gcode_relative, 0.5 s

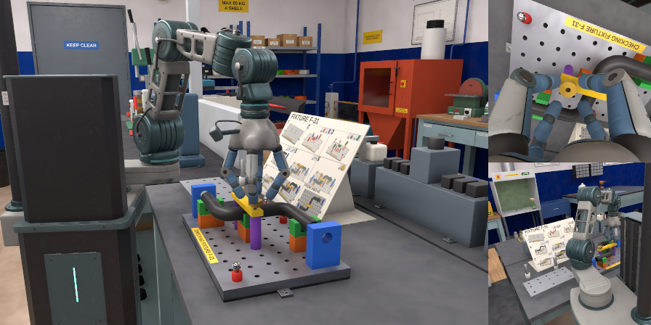R -254 -405 153, 0 0 -100, 97 -23 0, 44, tips 0 -31 158, 31 0 158, 0 31 157, -31 0 158. Base. Camera -1079 -319 401, 97 -7 -22, -8 -100 -1

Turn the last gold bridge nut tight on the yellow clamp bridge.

G91 G1 X-1.6 Y-0.2 Z-14.3 A0.0 B-0.1 C8.2 S44.1
